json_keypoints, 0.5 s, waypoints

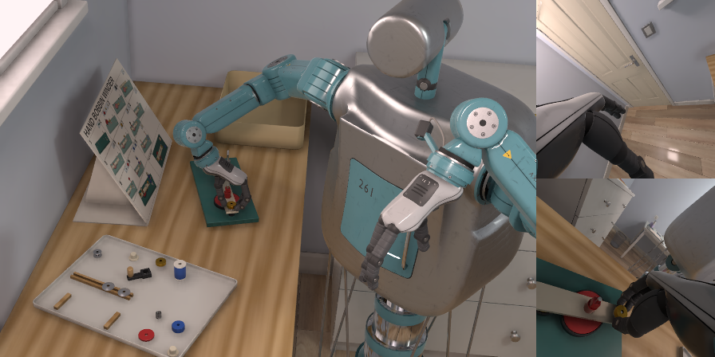R 128 -477 53, 0 0 -100, -61 79 0, 19, tips 15 30 124, 24 64 126, 6 65 125. L 425 266 504, 0 0 -100, -100 0 0, 96, tips 15 12 123, 21 -106 124, 4 -106 125. Base. Camera 1133 767 1188, -56 -62 -55, -76 65 5
{"right": {"points": [128.2, -477.3, 172.7, 140.3, -492.9, 52.7, 116.3, -461.6, 52.7], "thumb": [14.7, 29.8, 124.4], "index": [24.3, 63.7, 125.5], "middle": [6.5, 64.8, 125.4]}, "left": {"points": [425.5, 266.1, 623.9, 367.4, 266.0, 503.9, 483.4, 266.0, 503.9], "thumb": [15.2, 12.0, 123.1], "index": [21.2, -105.7, 124.2], "middle": [4.1, -106.2, 125.3]}, "base": [0.0, 0.0, 0.000]}

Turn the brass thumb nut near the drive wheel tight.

{"right": {"points": [128.7, -476.8, 172.6, 122.8, -486.2, 52.6, 134.6, -466.9, 52.6], "thumb": [16.7, 41.7, 120.4], "index": [23.2, 56.9, 123.8], "middle": [6.4, 58.2, 123.4]}, "left": {"points": [426.6, 267.2, 623.0, 368.4, 267.1, 503.1, 484.4, 267.2, 502.9]}}
